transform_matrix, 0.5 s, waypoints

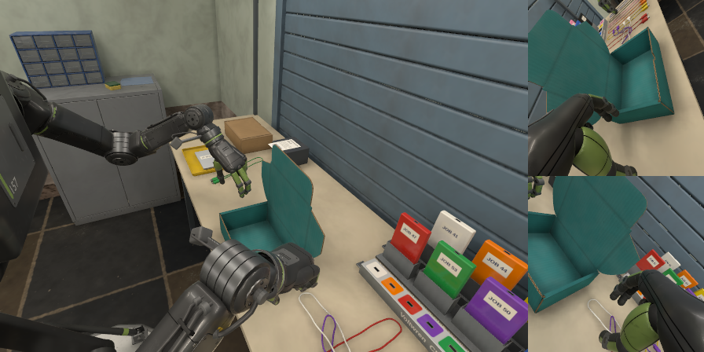R 499 -297 140, 15 7 -99, 90 39 16, 47, tips 15 16 124, 24 78 126, 6 77 125, -10 40 66, -21 39 59. L 527 86 110, 14 4 -99, -42 91 -3, 77, tips 15 -1 124, 24 -93 125, 6 -93 125, -10 -41 65, -22 -40 58. Base. Camera 319 -568 592, 36 76 -55, 91 -42 2
right matrix: -0.400 0.904 0.149 0.499 0.916 0.394 0.070 -0.297 0.004 0.164 -0.986 0.140; gripper: 0.047; thumb: 0.015 0.016 0.124; index: 0.024 0.078 0.126; middle: 0.006 0.077 0.125; ring: -0.010 0.040 0.066; little: -0.021 0.039 0.059
left matrix: -0.897 -0.418 0.142 0.527 -0.418 0.908 0.036 0.086 -0.144 -0.027 -0.989 0.110; gripper: 0.077; thumb: 0.015 -0.001 0.124; index: 0.024 -0.093 0.125; middle: 0.006 -0.093 0.125; ring: -0.010 -0.041 0.065; little: -0.022 -0.040 0.058
base: 0.000 0.000 0.000

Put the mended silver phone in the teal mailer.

right matrix: -0.400 0.904 0.148 0.499 0.916 0.394 0.070 -0.297 0.005 0.164 -0.986 0.140; middle: 0.006 0.078 0.125
left matrix: -0.518 -0.855 -0.006 0.530 -0.855 0.518 0.010 0.235 -0.006 0.010 -1.000 0.108; gripper: 0.078; index: 0.024 -0.094 0.125; middle: 0.006 -0.094 0.125; ring: -0.010 -0.040 0.065; little: -0.021 -0.040 0.059
